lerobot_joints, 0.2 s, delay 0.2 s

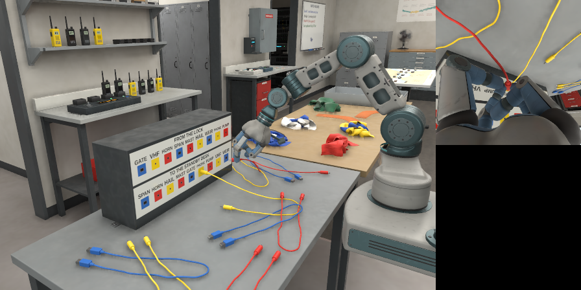R joints 80 -81 28 103 -19 22 -69, 591 -56 125, 42 30 -86, 8 93 37, 23, tips 0 -25 127, -23 0 99, 0 17 156, -18 0 156. Torso joints 583. Base. Camera -8 963 571, 54 -78 -31, -83 -56 -2
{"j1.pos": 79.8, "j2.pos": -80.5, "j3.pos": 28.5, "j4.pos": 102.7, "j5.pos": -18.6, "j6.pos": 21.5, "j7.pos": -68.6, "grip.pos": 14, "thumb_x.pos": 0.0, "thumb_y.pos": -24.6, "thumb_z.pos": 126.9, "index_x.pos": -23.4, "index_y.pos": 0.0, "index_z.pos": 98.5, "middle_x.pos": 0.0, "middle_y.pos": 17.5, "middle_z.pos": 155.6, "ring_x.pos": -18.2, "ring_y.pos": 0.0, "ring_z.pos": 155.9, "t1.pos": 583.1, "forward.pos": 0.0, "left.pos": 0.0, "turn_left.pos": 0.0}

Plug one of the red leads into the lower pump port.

{"j1.pos": 72.1, "j2.pos": -86.9, "j3.pos": 23.8, "j4.pos": 104.9, "j5.pos": 3.1, "j6.pos": 20.4, "j7.pos": -41.4, "grip.pos": 5, "thumb_x.pos": 0.0, "thumb_y.pos": -24.7, "thumb_z.pos": 127.0, "index_x.pos": -23.4, "index_y.pos": 0.0, "index_z.pos": 98.4, "middle_x.pos": 0.0, "middle_y.pos": -2.0, "middle_z.pos": 144.3, "ring_x.pos": 1.6, "ring_y.pos": 0.0, "ring_z.pos": 144.4, "t1.pos": 583.1, "forward.pos": 0.0, "left.pos": 0.0, "turn_left.pos": 0.0}
